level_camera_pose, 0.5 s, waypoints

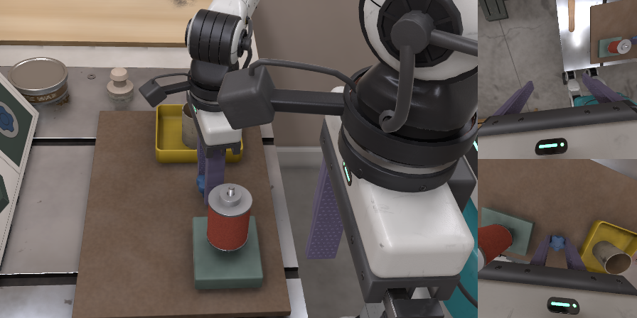R -1 652 645, 0 100 0, -26 0 97, 36. L 100 381 245, 0 100 0, -9 0 100, 128. Base. Camera 685, 5 68 73, 100 -7 0
R500663411500600500474500597036 L525595311500600500491500600128 B500500500

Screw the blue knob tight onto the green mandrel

R501651408500600500454500589000
